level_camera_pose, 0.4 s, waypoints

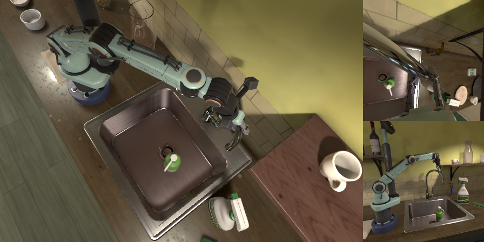R 216 527 197, 53 84 -6, 73 -49 -48, 23. Camera 847, 9 92 37, 99 -10 0
R554632299553584494573451452023

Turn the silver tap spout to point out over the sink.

R547632299552584484563450440000
